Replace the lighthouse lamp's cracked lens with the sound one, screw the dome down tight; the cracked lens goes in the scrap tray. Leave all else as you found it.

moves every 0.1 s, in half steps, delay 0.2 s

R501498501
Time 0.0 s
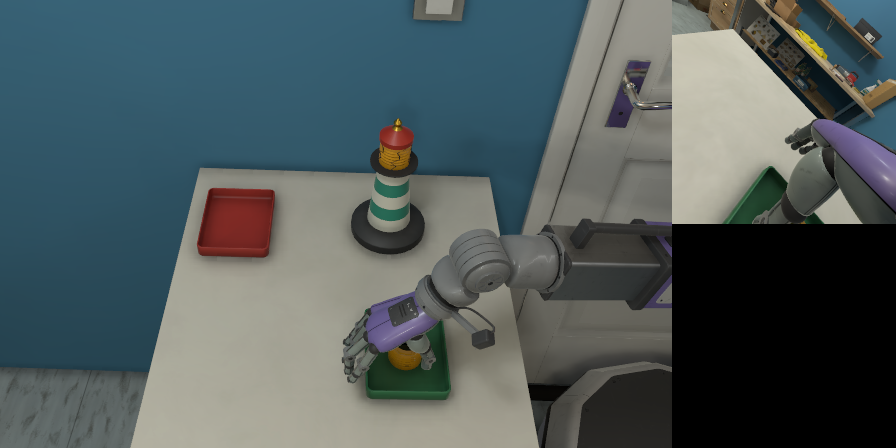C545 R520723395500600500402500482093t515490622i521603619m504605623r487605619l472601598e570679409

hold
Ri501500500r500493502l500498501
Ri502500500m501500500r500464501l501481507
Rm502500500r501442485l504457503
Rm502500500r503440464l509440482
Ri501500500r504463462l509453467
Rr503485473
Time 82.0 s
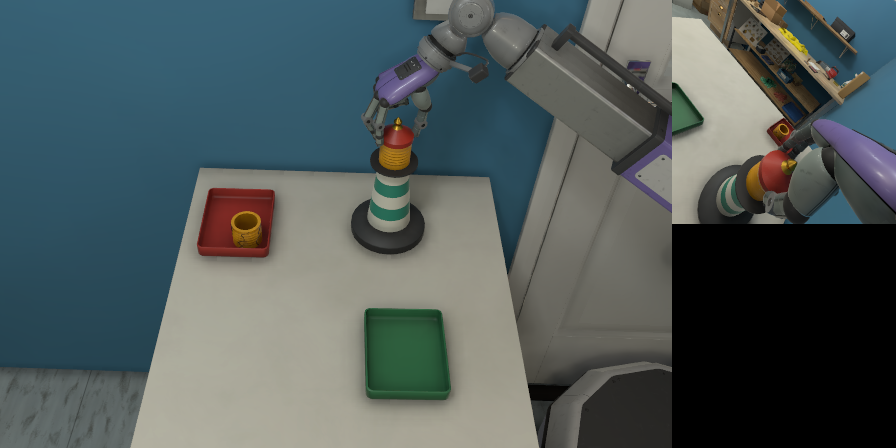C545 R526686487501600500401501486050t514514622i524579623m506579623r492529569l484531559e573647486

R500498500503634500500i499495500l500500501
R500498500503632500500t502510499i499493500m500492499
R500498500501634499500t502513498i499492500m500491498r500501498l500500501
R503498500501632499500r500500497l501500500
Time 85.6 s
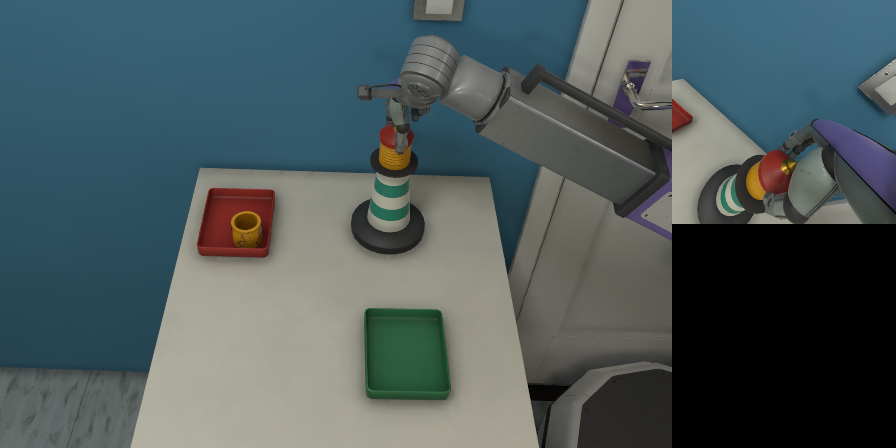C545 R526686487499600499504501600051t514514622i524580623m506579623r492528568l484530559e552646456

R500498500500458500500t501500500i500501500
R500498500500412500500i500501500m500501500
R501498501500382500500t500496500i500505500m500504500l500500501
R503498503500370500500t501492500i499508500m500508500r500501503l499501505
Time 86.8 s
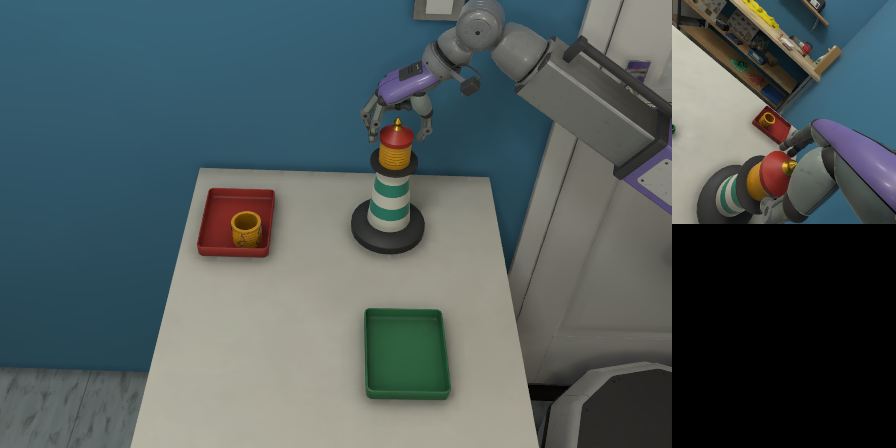C545 R526686486501600500400501494064t515508622i524587623m506587623r491531577l482531568e574647483

Rt500502500i500495500m500495500
R501498501497502500500t500503499i499498500m500497499
R500500500499542499500t501519497i499491500m500490498r500499496l501500498
R500500500500588497500t503536489i498482498m500482494l501499497
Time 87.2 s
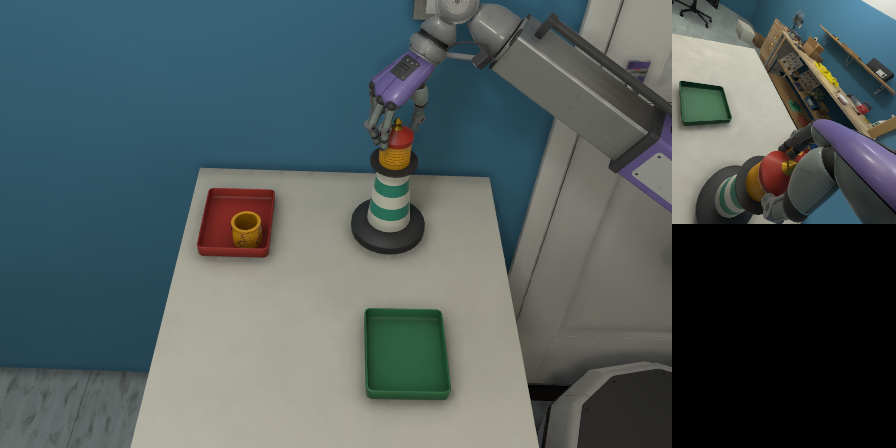C545 R526686486499600500419500441055t515511622i524581623m506581623r491532579l482532570e567646496

R501500499501618499500t505543485i498478497m500478493r500499496l501499496
R503498500501628501500t504538487i498481497m500481494r500499496l502499496
R501498501501632501500t504537488i498480497m499479495r500499496l502500496
R500500500500632500500t504531491i498483498m499482496r500499496l501500496
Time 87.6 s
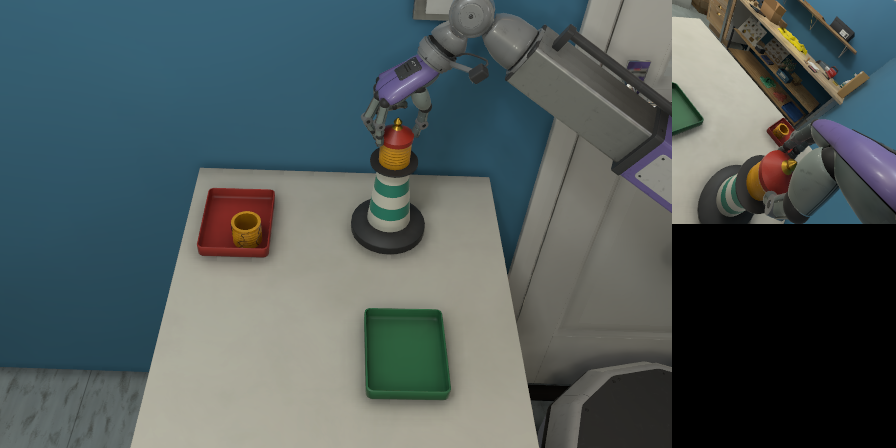C545 R526686487501600500401501487050t514514622i524579623m506579622r491531575l483531567e573647485

R500500500501634499500t503524494i499486499m500486497r500499496l501499496
R500500500503632500500t502518496i499490499m500490498r500499496l500500496
R501500501503630500500t501513498i499493500m500492499r500499496
R501500501501634499500t501509498i499494499m500494499r500499496
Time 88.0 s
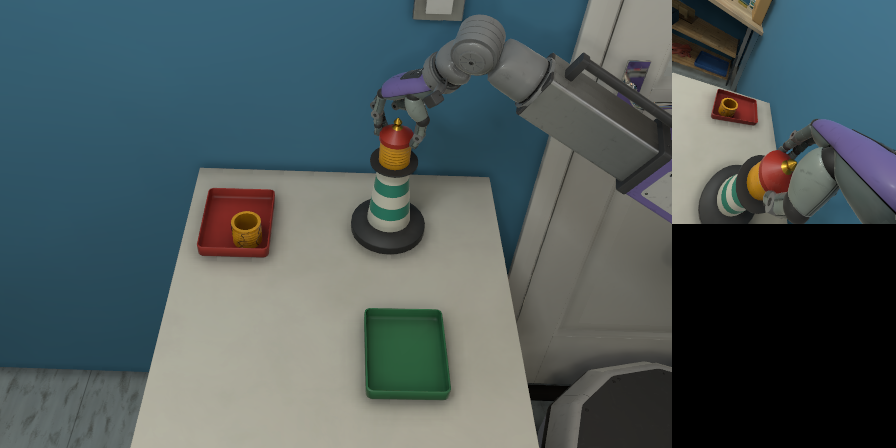C545 R526686487500600498428501569050t515514622i524579623m506579623r492530571l484530561e570647466

R501498501501612499500t501505500i500497500m500497500r500500499
R500498500501574499500t500501500i501500500m500500499r500501502l500500501
R501498501500538497500t500501500i500501500m500501500
R501498501500516497500t501501500
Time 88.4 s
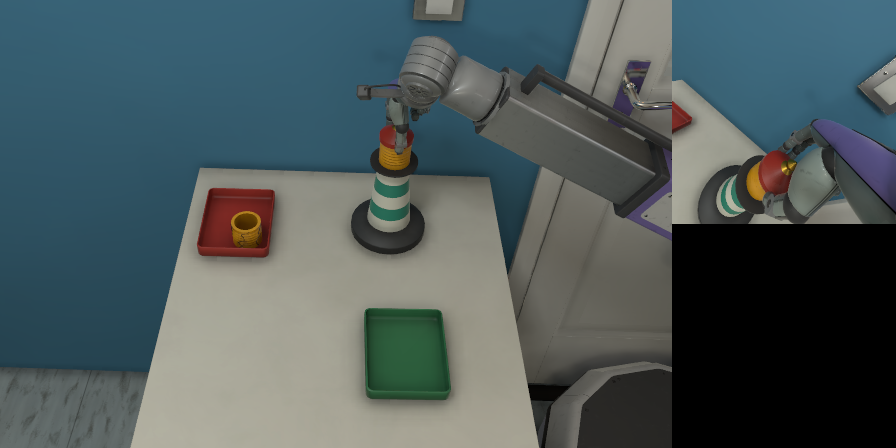C545 R526686487499600499505501600052t514513622i524580623m506579623r492529568l483531558e552646456

Rt501500500i499501500m500501500
Rt501500500i500502500m500501500
Rt501496500i500505500m500504500l500500501
Rt501493499i500507500m500506500r500500504l500500506
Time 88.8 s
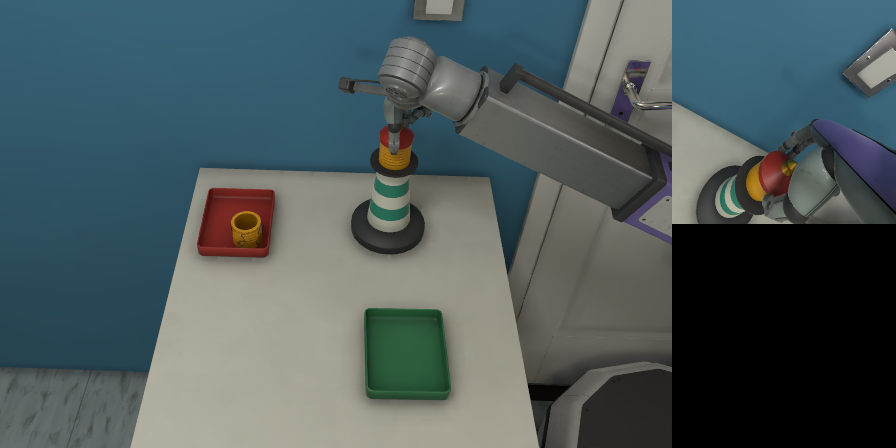C545 R526686487500600500522500598055t514511623i524581623m506581623r492530570l483531559e546646456

Rt500495499i500505500r500500505l499501505
R501498499500494500500t500499500i500501500l499501505
R501500499500482500500t500502500r499502504l499502507
R503500500499448501500t500502500
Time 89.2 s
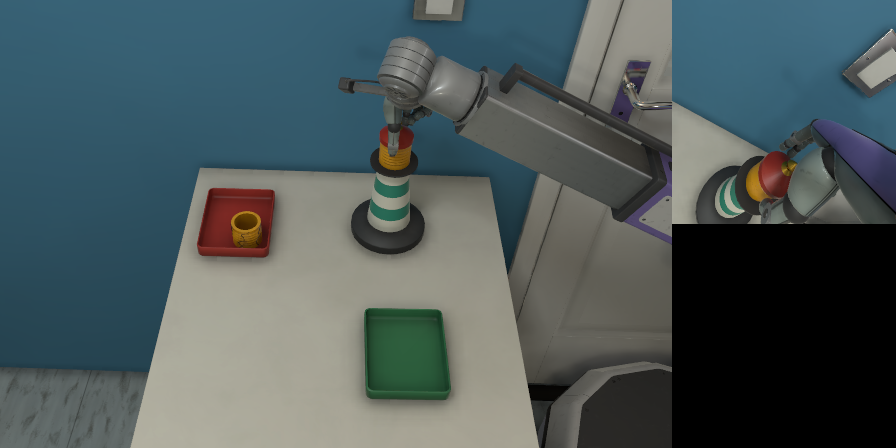C545 R526686487500600500522500598067t515506622i524588623m506587623r492530574l483531564e546646456

R501498501499408501500r500501502
R501498501500382500500r500500501
R501498501501372501500
R503498500500370503500
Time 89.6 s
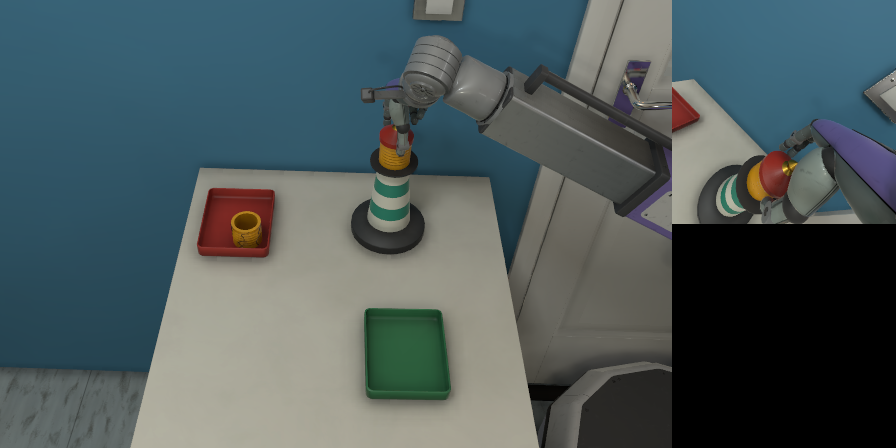C545 R526686487501600499478501598065t515508622i524587623m506587623r491531578l482532570e555646457

R503498500500366503500
R501498501499368501500
R501498501497368503500
R501498501497368503500t500503500i500497500m500496500
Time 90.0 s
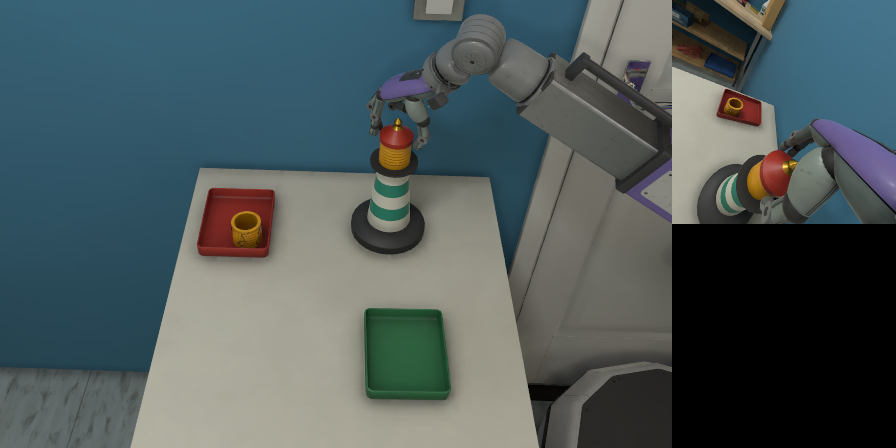C545 R526686486501600501411501545065t515508622i524587623m506587623r491531579l482532570e572647468

R501498501497368503500t500504500i500496500m500495500
R500496500499392501500t500504500i500496500m500495500
R501496501499430501500t500503500i500496500m500495500
R503498500497472500500t500499500i500496500
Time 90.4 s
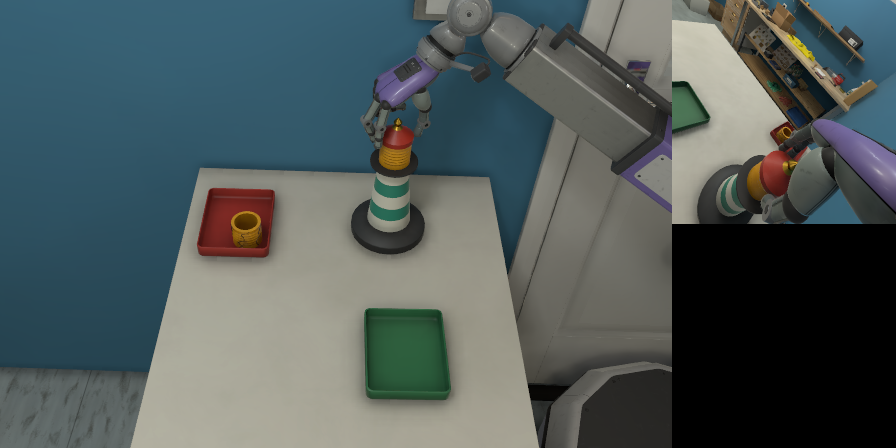C545 R526686486500600501409501459058t515510622i524583623m506583623r491531579l482532570e571647489

R503500500497504500500t500499500i500501500m500499500
R501500499499546499500t501520497i499491500m500490498r500499497l501500499
R500500500500590500500t503538490i498481498m500481495r500499496l501499496
R501498499500620500500t505546482i498476496m500475492r500499496l502499496
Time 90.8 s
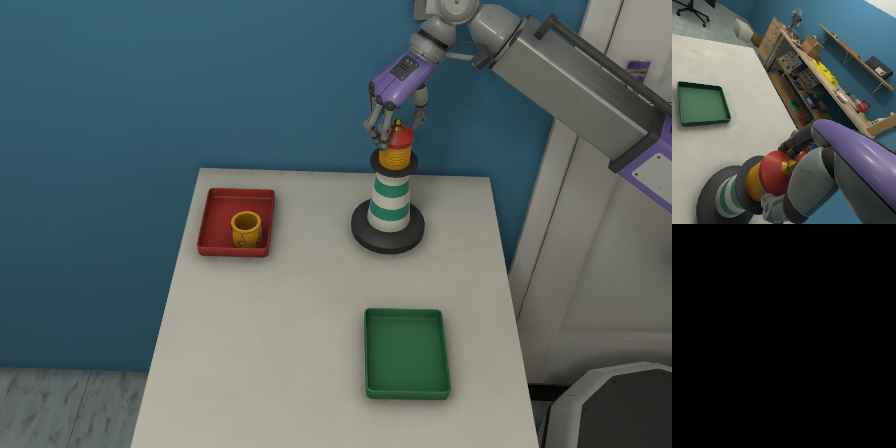C545 R526686487500600500416500446055t515511622i524581623m506580623r491531578l482532570e567646495

R501498499501632501500t505544483m500477492r500499496l502499496
R500498500501634501500t505542484m499476492r500499496l501500496
R500498500501634501500t505536488i497481497m499480494r500499496l501499496
R500498500503632500500t505528492i498486498m499485496r500499496l501499496
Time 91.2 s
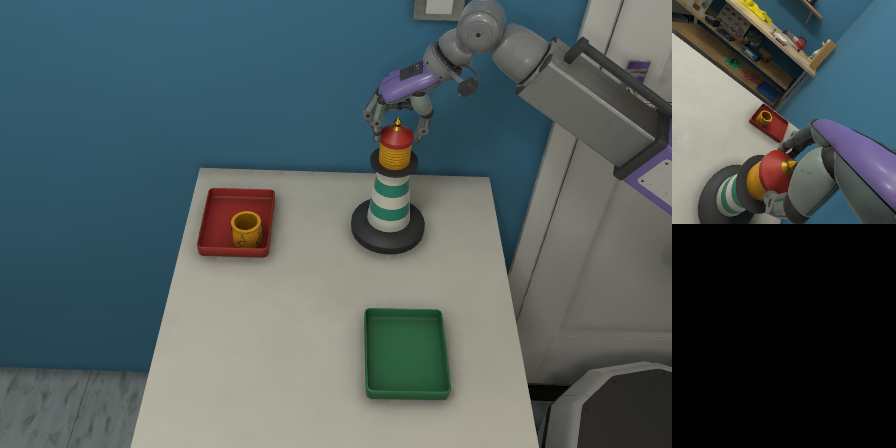C545 R526686487501600499402501522049t514515622i525579623m507579623r491530574l483531565e574647480

R500498500501630499500t504519496i498490499m500489498r500499496l501500496
R500498500501634499500t503514497i499493499m500492498r500499496l500500497
R501498501503632500500t501509498i499495500m501494499
R501498501503608500500t500505499i500497500m500497499r500500499
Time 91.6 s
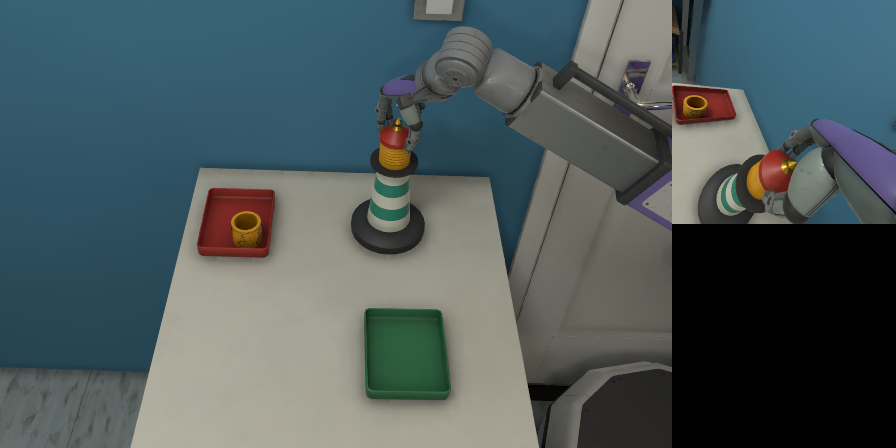C545 R526686487500600499456501590050t516515622i524580623m506579623r492529570l484531559e566647461

R499498501501570499500t500501500i500499500m499500500r500501502l500500502
R500498503501528499500t500501500i500501500m499500500
R501498501501496499500t501500500m500501500
R501498501500454500500t501500500i500501500
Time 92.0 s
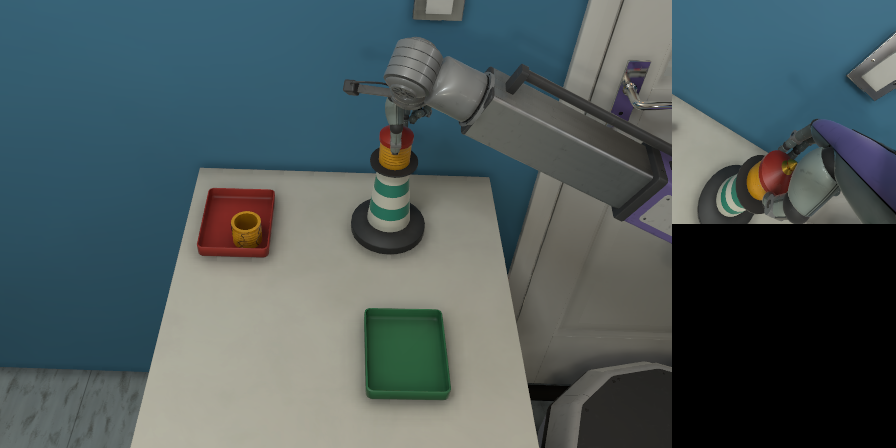C545 R526686487500600499518501598053t514513622i524580623m505580623r492529569l483530559e549646456

R500498500500410500500t501499500i500502500m501502500
R501498501500380500500t500495500i500505500m500505500r500500501l500500501
R503498500500370500500t500493499i500507500m501508500r500501503l500500504
R503498500499368501500t500496500i500505500m500505500l500499505
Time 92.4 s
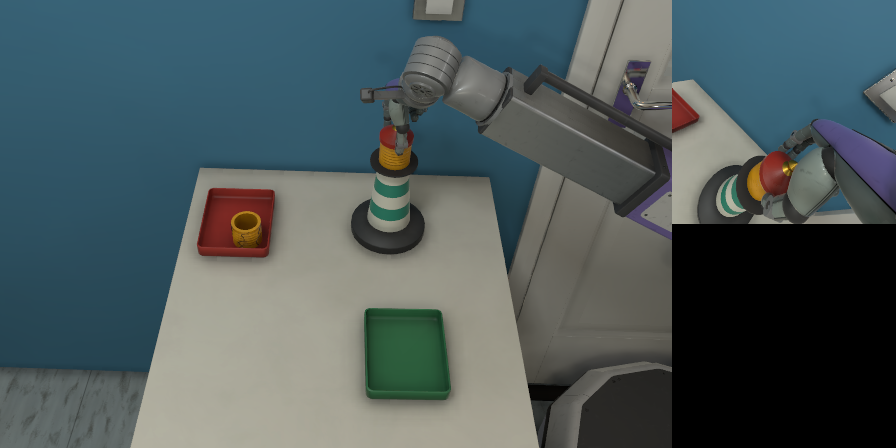C545 R526686487500600500479501598056t515511622i524582623m506582623r492529570l483531560e555646456

R503498500500368503500t500499500i500501500r500501503l499501507
R501498501498368504500t500501500r500501503
R500498500498368504500t500501500i500501500m501500500r500501504l500502504
R500498500499368501500t500505500i500498500m501496500l500502504
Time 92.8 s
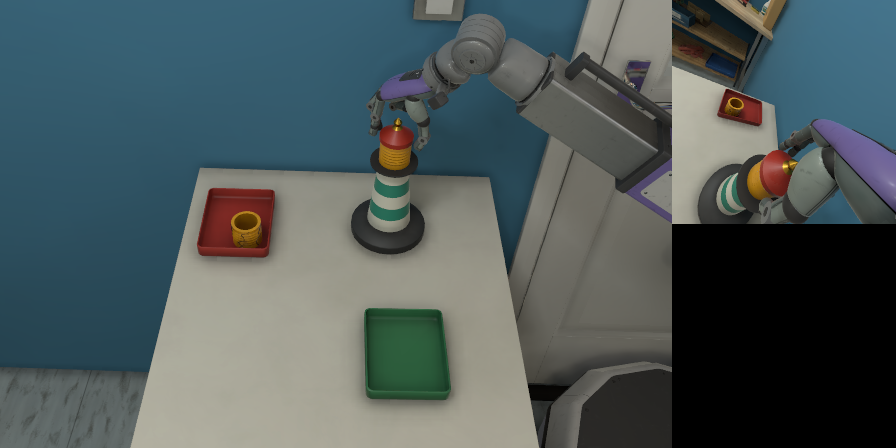C545 R526686486501600500411501545067t515506622i524588623m506588623r492530575l483530566e572647469

R501498501499368501500t500505500i500496500m500495500l500501503
R501496501497392503500m500495500
R501496501497428503500t500503500i500496500m500495500
R501498501497472500500i500496500m500495500
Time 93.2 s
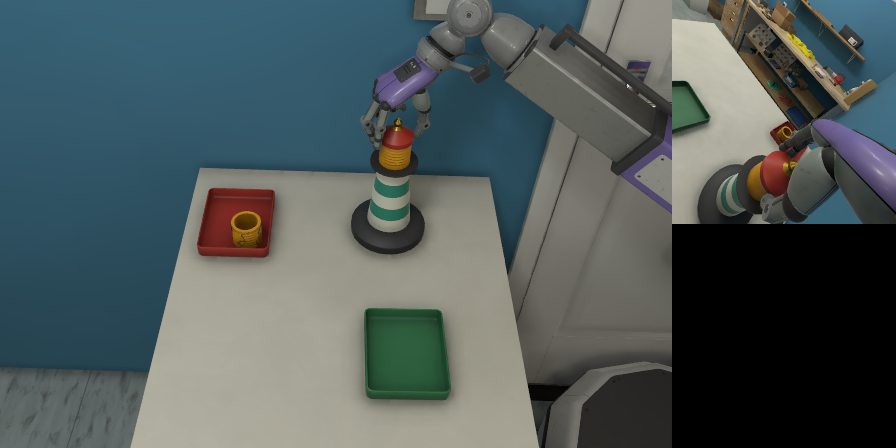C545 R526686486501600501409501459059t515511622i524585623m506584623r492531578l482532570e571647489

R501500501499504499500t499502500i500496500
R500500500499548499500t500508499i499497500m500495499r500500499
R501500499500590500500t502527494i498488499m499486496r500499496l501500497
R503498500500620500500t504542485i498479497m499477493l501499496
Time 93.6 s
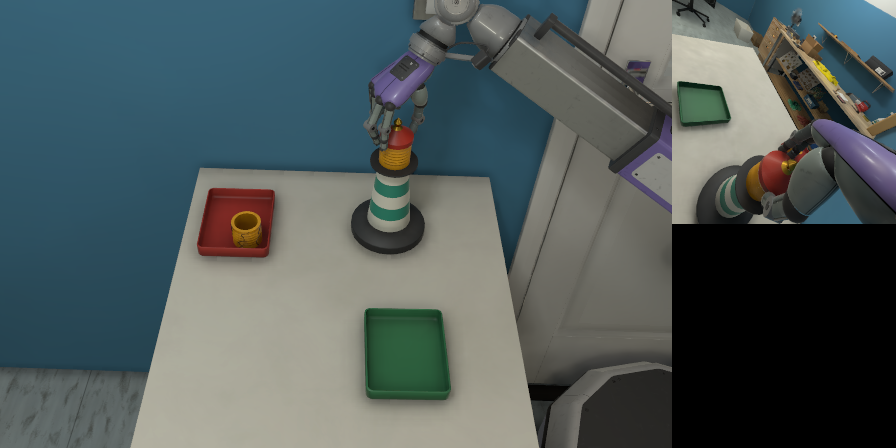C545 R526686487500600500416500446054t515512622i524581623m506581623r492531579l482532570e567647496

R503498500500630500500t505542485i498478497r500499496
R501498501501634501500t504540486m500476493r500499496l501499496
R501498501503634500500t504535488i498481497m500479494r500499496l502500496
R500498500503632500500t503529492i498484499m500482496r500499496l502500496
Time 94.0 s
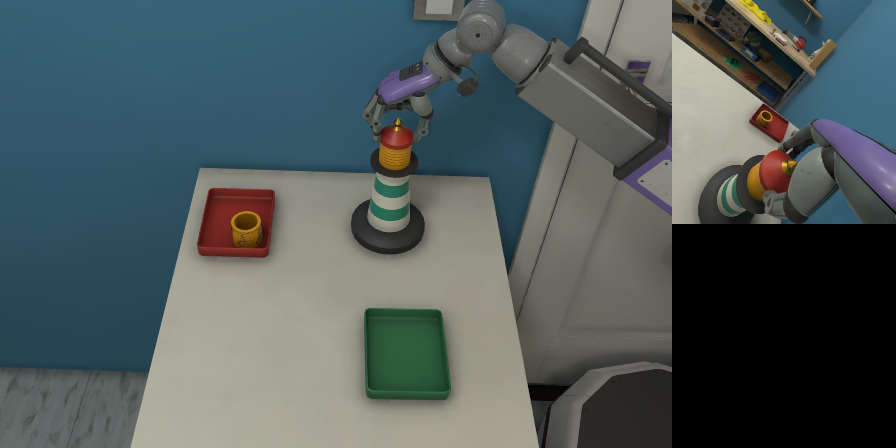C545 R526686487501600499405501533049t515515622i524580623m506579623r492530574l483531566e574647475

R500498500501632499500t502522495i499488499m500486497r500499496l501500496
R501498501501632499500t501516496i499492499m501489498r500499496l500499496
R501498501501632499500t501511498i499494500m501492499l500500497
R500498500503608500500t500506499i499497500m500496499r500500499l501500500
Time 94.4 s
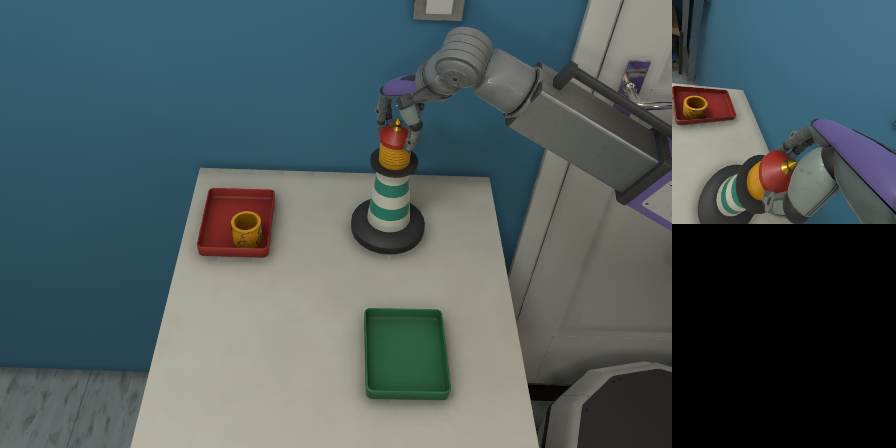C545 R526686487500600499456501590050t515514622i524580623m506579623r492529570l484531561e566647461

R500498500501572499500t500501500i500500501m499500500r500501502l500500502
R501498501501530499500t501500500m499500500
R501498501500496497500i500501500m500501500
R501498501499452499500t501500500
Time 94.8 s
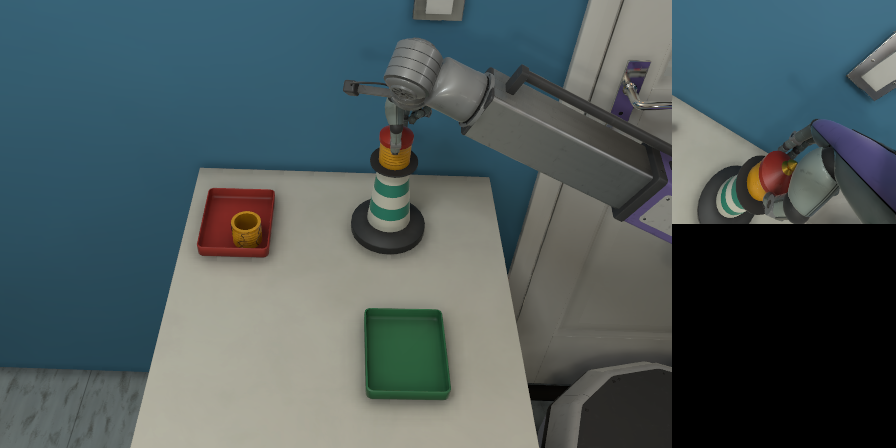C545 R526686487499600500519500598053t514513622i524581624m506581623r492529570l484530560e549646456

R500498500500410500500t501499500i500502500m500502500
R503498500500380500500t500495500i500505500m500505500r500500501l500501502
R503498500500368500500t500493499i500507499m500506500r500501503l500500504
R503498500499366501500t499496500l500500505
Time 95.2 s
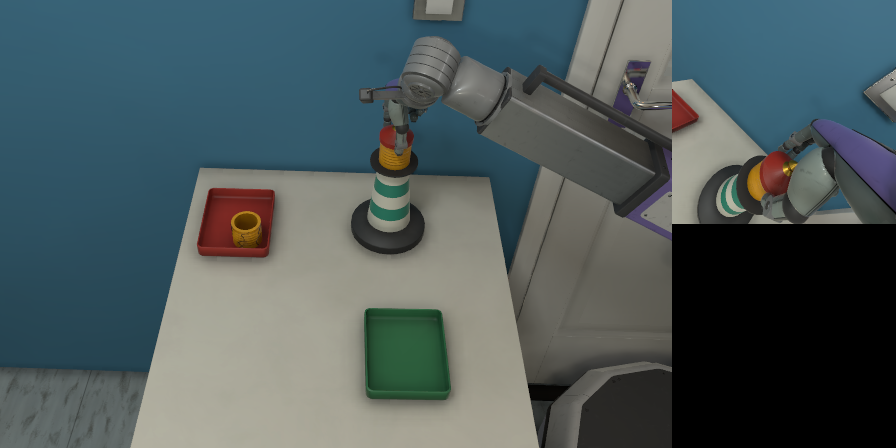C545 R526686487501600500469501595058t516510622i524584624m506583623r492530571l483531561e560647458

R503498500498368504500t499500500i500502500r499501503l500500505
R501498501498370504500i499499500r499501503l499500503
R501496501500368503500i499500500m501500500r499501503l499502505
R500496500499368501500t500504500i500499500m501496500
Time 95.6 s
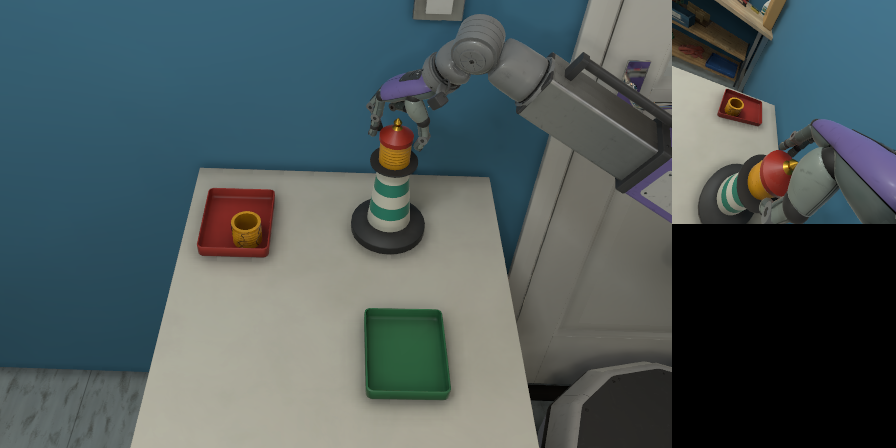C545 R526686486501600500411501545066t515507622i524588623m506588623r492531575l483531566e572647469

R501498501497368503500t500505500i500496500m500495500r500500501
R501498501497392503500i500492500m500495500
R501498501497428503500t500503500i500496500m500495500
R501498501497464500500i500497500m500496500l500500501
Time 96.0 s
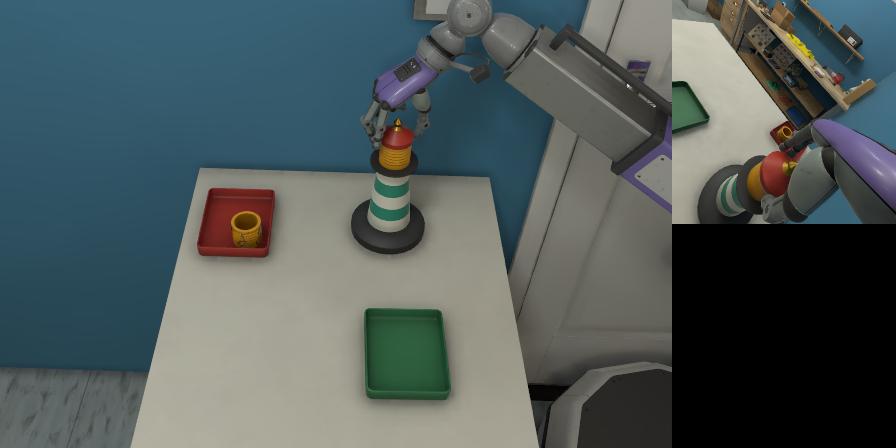C545 R526686486500600501408501460059t515511622i524585623m506584623r491532578l482532570e571647489

R501498501499486499500t500499500i500501500m500499500
Rt501514498i499493500m500493498r500499497l501500499
R501498499t503533491i499483498m499483495r500499496l501499497
Rt505546483i498475496m499475492r500499496l502499496
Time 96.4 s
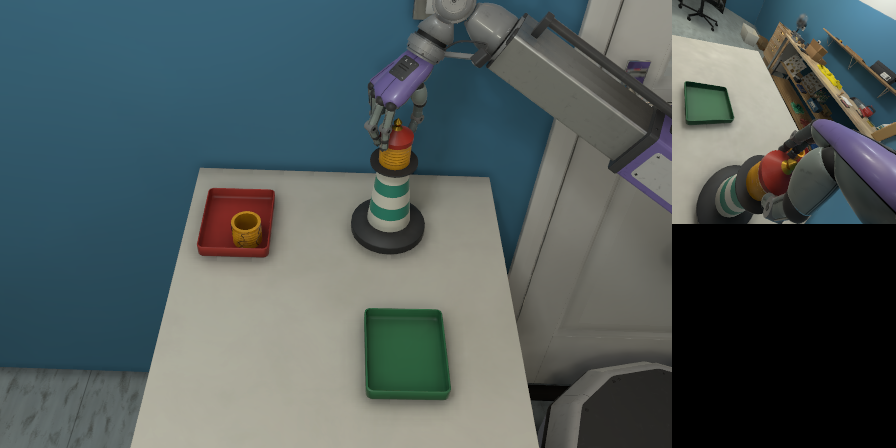C545 R526686487500600500421500439055t515512622i524582623m506581623r491532578l482532570e566647496

R501498499500502500500t504541485i498478497m499478493r500499496l502499496
R501498499500512500500i498477496m500477493r500499496l502500496
R501498499500532500500t504534489i499481497m500480495r500499496l501499496
R501498499500572500500t503528492i499484498m500484496r500499496l501499496
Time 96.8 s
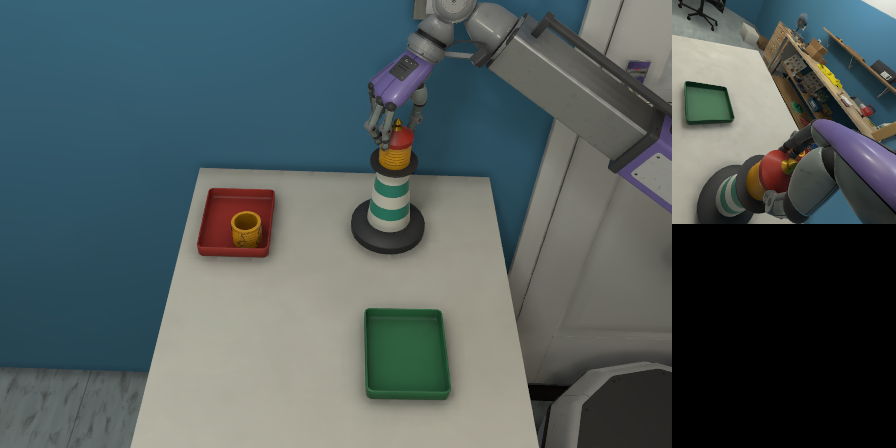C545 R526686487500600500420500440049t515515622i523579623m505579622r491530574l483531565e566646496

R501500499500606500500t502520495i499489499m500488497r500499496l500499496
R501500499501626501500t502515497i499492499m500491498r500499496
R501500499501630501500t502510498i499494500m500493499r500499496l500501498
R500500500501632501500t502507499i499495500m500494500r500500496
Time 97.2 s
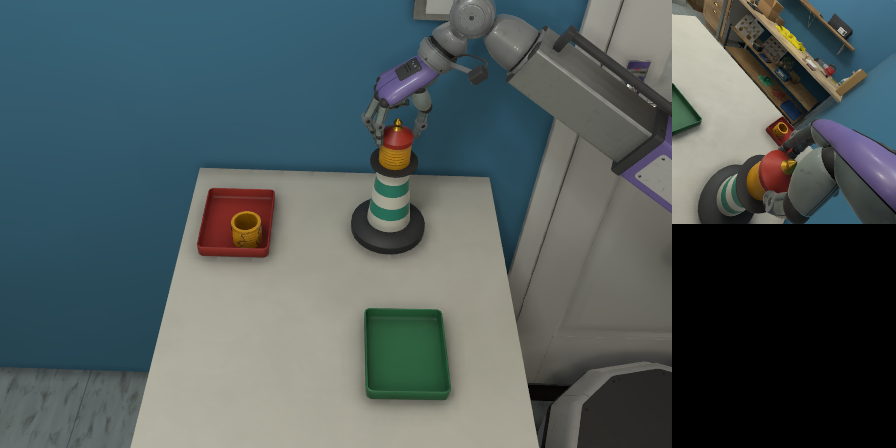C545 R526686487501600499400501500050t514514622i524580623m506579623r492529569l483530559e574647482

R500498500501632501500t502505499i499496500m500495500
R500498500503634500500t502508499i499495500m500494499l500501501
R500500500503632500500t502511498i499494499m500493498r500500497
R500500500501632499500t502513498i499493500m500492498l501500500
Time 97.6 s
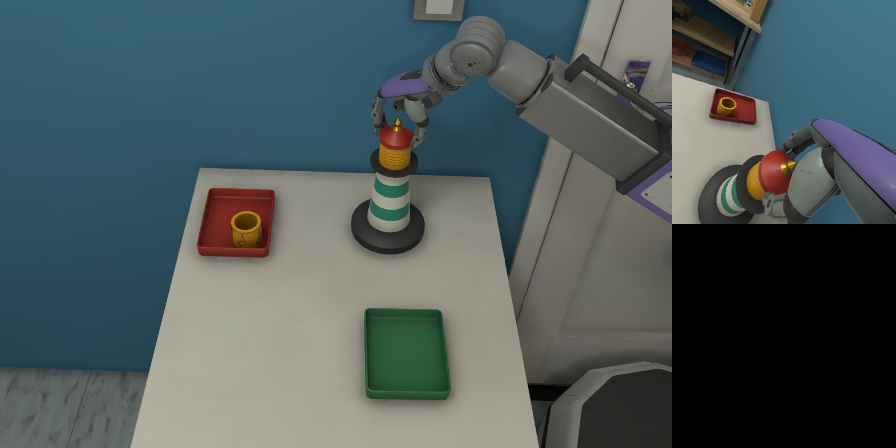C545 R526686487500600499429501571051t515513622i524580623m506579623r492529567l483531557e571647467

R501498501501622499500t501510499i500495500m500494499r500500498l501500500
R500498500501590499500t500503500i500499500m500499500r500500501l501500500
R500498500501552499500t500499500i500501500m500501500l500500501
R501498501501512499500m500501500
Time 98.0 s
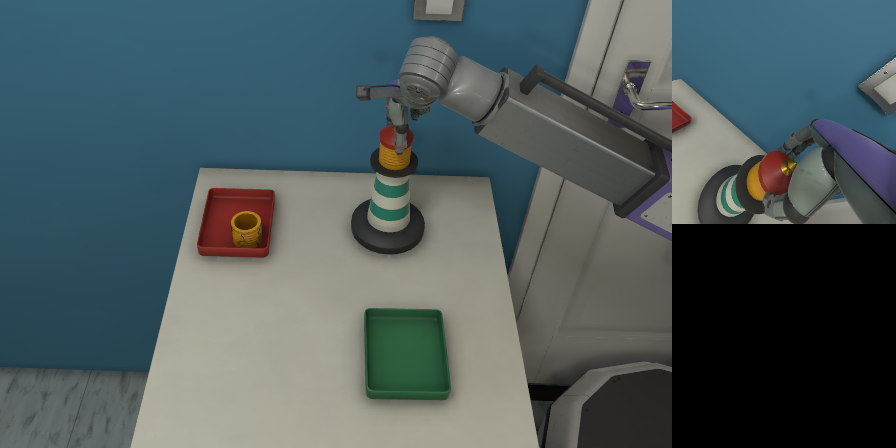C545 R526686487499600499506501600051t514513622i524579623m506579623r492529565l483531557e553646456

R501498501501476499500t502499500i500501500m500501500
R501498501500430500500t502499500i500501500m500501500
R501498501499392499500t501497500i500504500m500503500
R503498500500374500500t500495500i500506500m500507500r500500503l500500502
